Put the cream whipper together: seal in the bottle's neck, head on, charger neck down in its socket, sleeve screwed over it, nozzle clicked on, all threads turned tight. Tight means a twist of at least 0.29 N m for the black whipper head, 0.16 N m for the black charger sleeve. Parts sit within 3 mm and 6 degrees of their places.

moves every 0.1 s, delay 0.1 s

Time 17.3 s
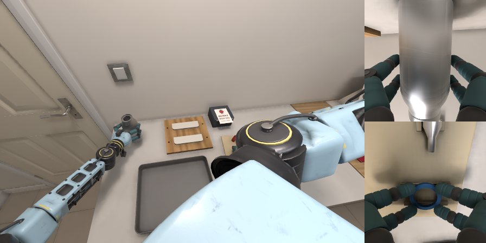C549 R569661321500600500500500400024t519480609i519520609m481520609r481480609e602541296 L433639360508535593400500509071t518543631i519456631m481457631r481543631e417589239 E453549

R499493499t500501499
R496490501m500499500r500501500
R488487509
R477487518t500501500
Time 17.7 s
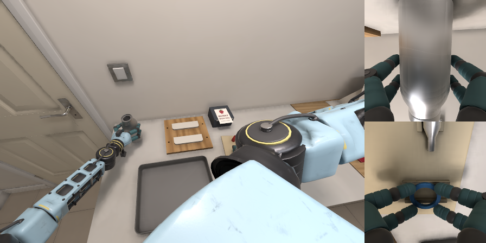C549 R569659322500600500501500400022t519481609i519519608m481519608r481481608e601540295 L433639360508535593400500509071t518543631i519456631m481457631r481543631e417589239 E453549

R465485530
R455484538
R447481543i500499500m500499500r500501500e491522535
R443480544t500501500e487524539
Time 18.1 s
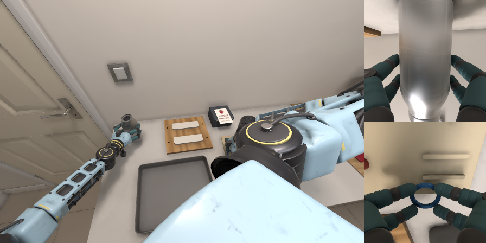C549 R558654331500600499500499400022t519481609i519519608m481519609r481481608e600542301 L433639360508535593400500509071t518543631i519456631m481457631r481543631e417589239 E453549

R439478541e482524542
R437477536i500499500
R433476530m500499500r500501500
R431475523
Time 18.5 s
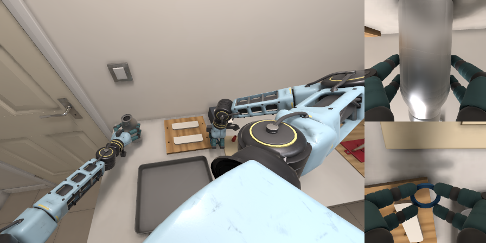C549 R537646346500600499500499400021t519482609i519519609m481519609r481482609e594551315 L433639360508535593400500509071t518543631i519456631m481457631r481543631e417588239 E453549

R429475516t500501500i500499500
R429474511
R428474507m500499500r500501500
R428474506i500498499m500498499
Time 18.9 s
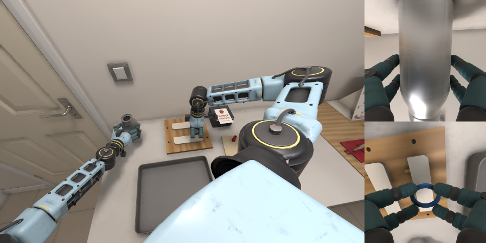C549 R513638353500600499500499400020t519483609i519518609m481518609r481482609e581556331 L433639360508535593400500509071t518543631i519456631m481457631r481543631e417588239 E453549

R428474505e442505532
R428473505r500501499e440501527
R428473505i500499500
R428474504t500501500m500499500
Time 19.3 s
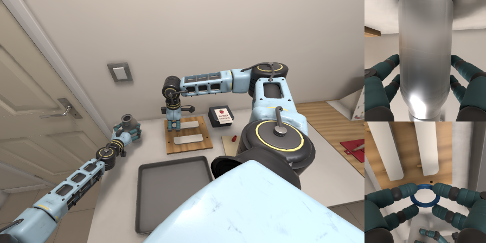C549 R487629355500600499500499400018t519483609i519517608m481517608r481483609e561559343 L433639360508535593400500509071t518543631i519456631m481457631r481543631e417588239 E453549

R428474504r500501500
R427473505
R428474505
R430474505i500499500r500502500
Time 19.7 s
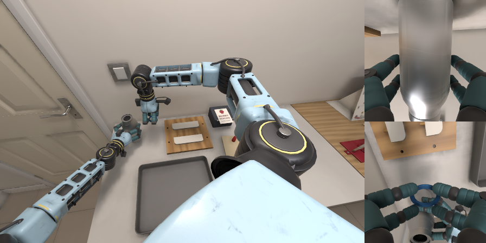C549 R462619358501600499500499400018t519483609i519517609m481517608r481483608e537558347 L433639360508535593400500509071t518543631i519456631m481457631r481543631e417588239 E453549

R438478504
R448482503t500501500
R463495502
R477507502m500499499
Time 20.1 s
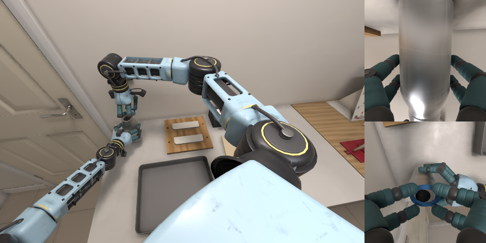C549 R440611359501600499500499400017t519484609i519516609m481517609r481484609e514556343 L433639360508534594400500509071t518543631i519456631m481457631r481543631e418588239 E453549

R489517501i500498499m500498499
R496520501
R500517500501501501500m500499500
R501512499t500501499
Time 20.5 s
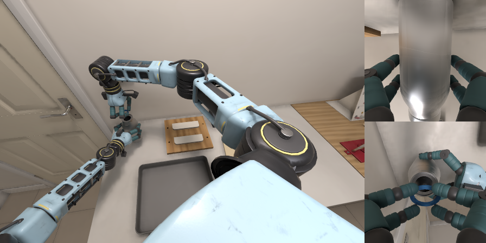C549 R433615360500600499501499400016t519484609i519516608m481516608r481484609e507557341 L433639360508534593400500509071t518543631i519456631m481457631r481543631e418588239 E453549

R501507499i500500501
hold
hold
Ri500499499
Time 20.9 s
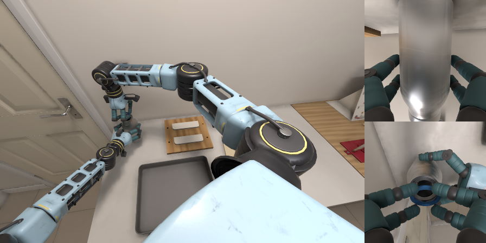C549 R433619360500600500500500400015t519484608i519516609m481516608r481485609e507559341 L433639360508535593400500509071t518543631i519456631m481457631r481543631e418588239 E453549

hold
hold
hold
R501499499
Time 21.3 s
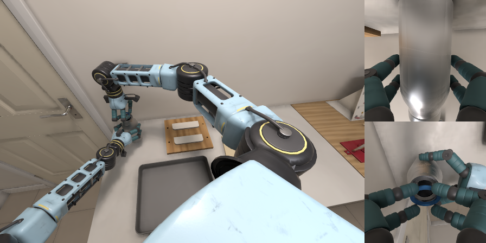C549 R433619360500600500500500400015t519485608i519516609m481516608r481485609e508559341 L433639360508534593400500509071t518543631i519456631m481457631r481543631e418588239 E453549

hold
hold
R501499498
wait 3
R500505500
R500510501
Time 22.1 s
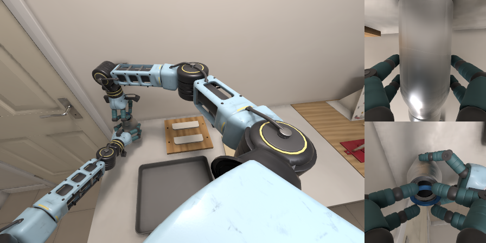C549 R433618360500600500500500400015t519485608i519516609m481516608r481485609e508559341 L433639360508535593400500509071t518543631i519456631m481457631r481543631e418588239 E453549

R501512500
R501511499
R501507499
hold
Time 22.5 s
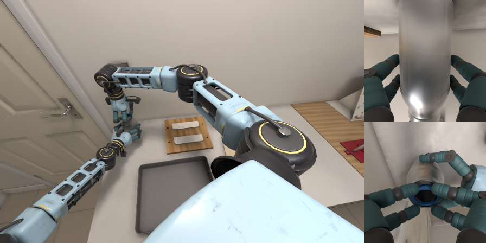C549 R433622361500600500500500400015t519485608i519515608m481516608r481485609e508560341 L433639360508535593400500509071t518543631i519456631m481457631r481543631e418588239 E453549

Rm500499500
hold
hold
R500500500
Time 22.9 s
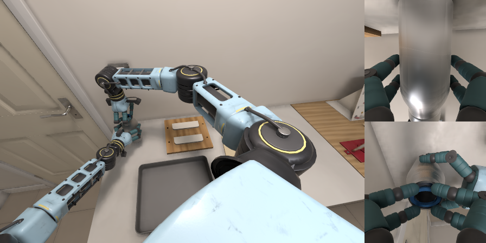C549 R433623361499600500500500400014t519485608i519515608m481515608r481485608e507561341 L433639360508534593400500509071t518543631i519456631m481457631r481543631e417588239 E453549

Rt500498500i500501500m500501500r500499500
R500499500t500495501i500504501m500504501r500495501
R500499499t500494501i500506501m500506501r500493501
Rt500495501i500506501m500506501
R500498498t500496501
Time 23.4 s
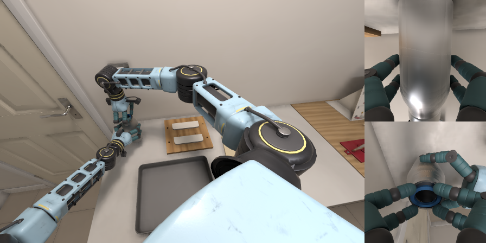C549 R433622361500600500500500400023t519480609i519519609m481519609r481481609e507561341 L433639360508535593400500509071t518543631i519456631m481457631r481543631e417588239 E453549

R500496499r500497500
R500494499t500499500m500501500
R500494499r500499500
hold
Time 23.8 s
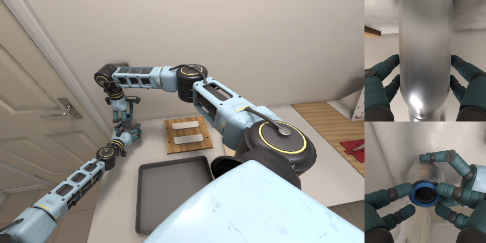C549 R433621361500600500500500400028t519477609i519522609m481522609r481477609e507560340 L433639360508535593400500509071t518543631i519456631m481457631r481543631e418588239 E453549

hold
hold
Rt500505500i500495500m500495500r500505500
hold
Rt500505500i500495500m500495500r500505500
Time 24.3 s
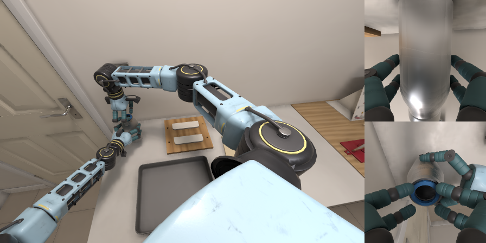C549 R433621361500600500500500400024t519480609i519520609m481520609r481479609e507560341 L433639360508535593400500509071t518543631i519456631m481457631r481543631e418588239 E453549

Rt500505500i500495500m500495500r500505500
Rt500505500i500495500m500495500r500505500
Rt500505500i500495500m500495500r500505500
R500502499t500505500i500495500m500495500r500505500
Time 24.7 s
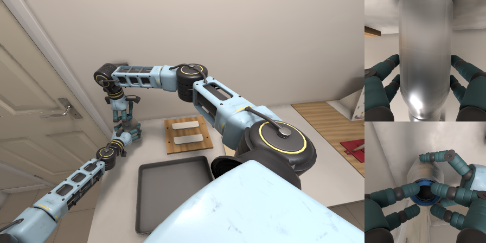C549 R433621361500600500500500400012t519486609i519514609m481514609r481485609e507560341 L433639360508535593400500509071t518543631i519456631m481457631r481543631e418588239 E453549

R500504499t500505500i500495500m500495500r500505500
R500506498t500505500i500495500m500495500r500505500
R501507498t500505500i500495500m500495500r500505500
R501508498t500504500i500495500m500495500r500505500
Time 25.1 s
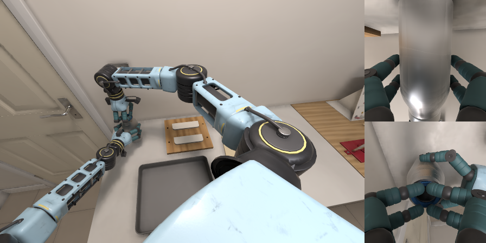C549 R433622361500600500500500400000t519492609i519508609m481509609r481491609e507560340 L433639360508535593400500509071t518543631i519456631m481457631r481543631e418588239 E453549

R501508499t500501500i500499500m500499500r500501500
Rt500502499i500497498m500497498r500503498
Rt500504497i500494496m500494496r500506496
R500502499t500505497i500492495m500493495r500507495
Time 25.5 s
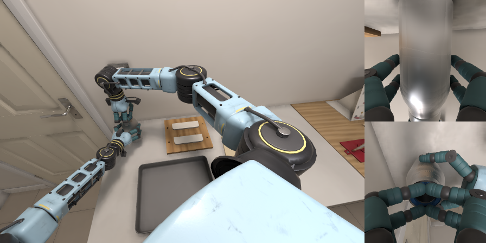C549 R433623361499600500500500400000t519494608i519507608m481506608r481493608e507561341 L433639360508534594400500509071t518543631i519456631m481457631r481543631e418589239 E453549

R501495499i500493496
R500482499
R500471499
R501470499
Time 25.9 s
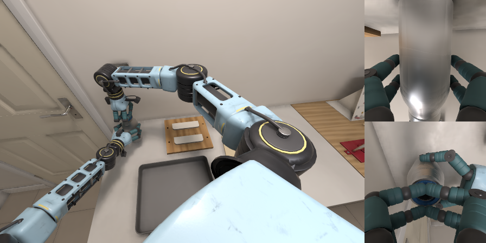C549 R433620361500600500500500400000t519495608i519506608m481505607r481494607e507560340 L433639360508535593400500509071t518543631i519456631m481457631r481543631e418588239 E453549

R501477499
R501487499
hold
hold
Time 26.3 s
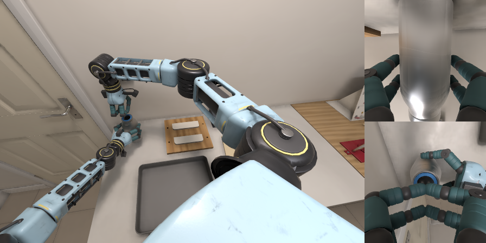C549 R433612361499600500500500400000t519495608i519506608m481505607r481494607e508556341 L433639360508535593400500509071t518543631i519456631m481457631r481543631e418588239 E453549

Rt500503498i500495497m500496498r500504498
Rt500499500i500499499m500500501r500500501
Rt500499501i500500501m500501501r500499501
Rt500495507i500505507m500506507r500494507
Rt500477520i500524520m500524520r500476520
Rt500455523i500546523m500546523r500454523
Rt500447514i500550516m500550516r500451516
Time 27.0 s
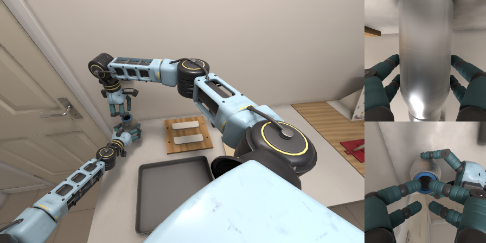C549 R433612361500600500500500400022t519480623i519518622m481518622r481481622e508556341 L433639360508535593400500509071t518543631i519456631m481457631r481543631e418588239 E453549

Rm500536505
hold
Ri500511498m500511498r500489498
Rt500499499i500506498
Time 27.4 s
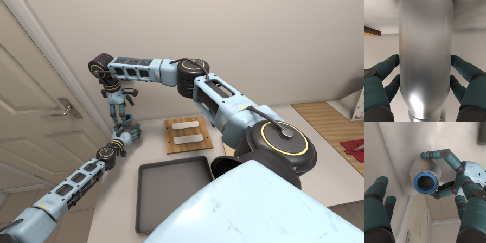C549 R433612361500600500500500400110t519435632i519561633m481561632r481439633e508556341 L433639360508535593400500509071t518543631i519456631m481457631r481543631e418588239 E453549

R501500499t500506499i500497499m500496499r500503499
R506501498500498500500t500512499i500490499m500489499r500510499
R514502497500495500500t500511500i500489500m500489500r500511500
R528504496500490500500t500511500i500489500m500489500r500510500
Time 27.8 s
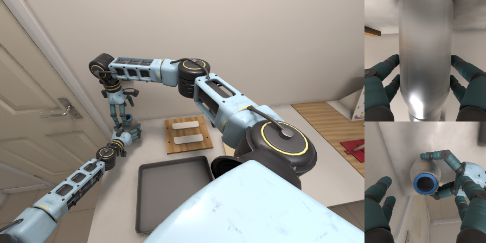C549 R434612361500600500501500400099t519443631i519558632m481557631r481442632e508556341 L433639360508534593400500509071t518543631i519456631m481457631r481543631e418588239 E453549

R542506495500486500500t500505501i500494501m500493501r500506501e543500514
R558509494500481500500t500519500i500472500m500471500r500529500e558501515
R569511492500477499500t500502499i500497499m500497499r500503499e567499512
R576512491499474499500t500499499i500502499m500502499r500497499e573502505
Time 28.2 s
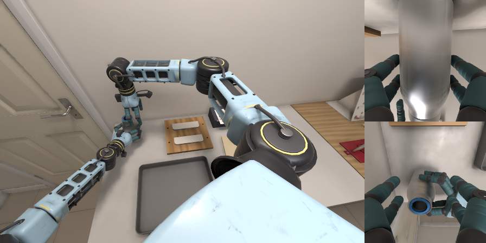C549 R450615359499600500519501402067t519458632i519541633m481540633r481460633e523557346 L433639360508534593400500509071t518543631i519456631m481457631r481543631e418589239 E453549

R577512490499474499500m500510499r500490499
R578512490499474499500t500497500i500505499
R578513491500473499500r500499499
R578512491499473499500
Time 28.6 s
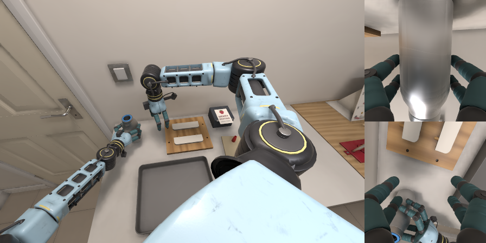C549 R476620356499600500549501413079t519452631i519548631m481547631r481452632e549558346 L433639360508535593400500509071t518543631i519456631m481457631r481543631e418589239 E453549

R578513491499473499500
R578512491499474499500
R578513490500474499500
R578512491500473499500e557492451
